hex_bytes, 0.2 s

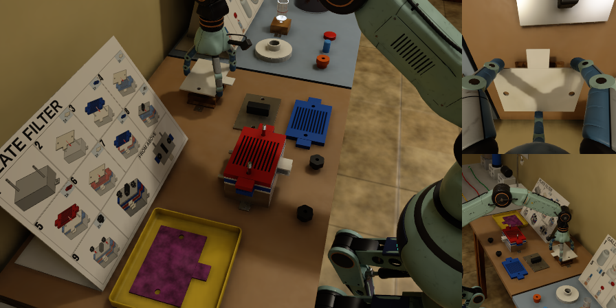R -45 641 911, 0 100 1, -74 1 -67, 125, tips 0 -70 148, 59 30 148, -66 37 146. Camera 707, 0 72 69, 100 0 0

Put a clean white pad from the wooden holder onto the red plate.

8027FE76E8008008003A4800800800800800800800800800
